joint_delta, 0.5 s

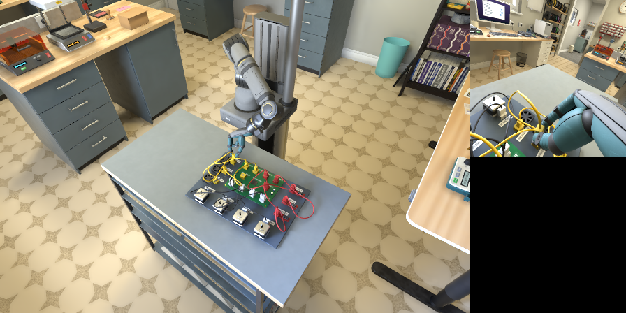R joints -11 30 47 94 114 -87 -19, 465 236 993, 46 10 -88, 22 -98 0, 2, tips 13 28 104, 14 48 106, 6 37 55. Torso joints 509. Base. Camera 1008 718 1758, -51 -45 -73, -62 78 -5

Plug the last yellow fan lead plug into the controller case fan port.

R372621439460437442735498t500507498i501492497m500500500 B500500500
